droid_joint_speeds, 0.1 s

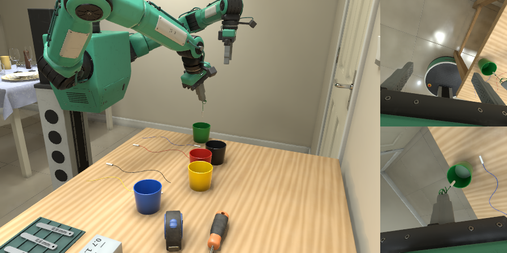R joints -47 145 51 117 120 -42 92, 526 -85 178, 15 40 -91, -47 -78 -42, 0. L joints 114 32 -93 91 111 -100 60, 594 142 287, 0 0 -100, 0 -100 0, 110. Torso joints 527. Camera 698 -1109 467, -19 91 -36, 98 21 2

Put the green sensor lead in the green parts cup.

[-0.35, -0.04, 0.05, 0.05, -0.49, 0.11, 0.26, 1.00, 0.00, 0.01, 0.00, 0.01, 0.00, 0.00, 0.00, 0.00, 0.001]
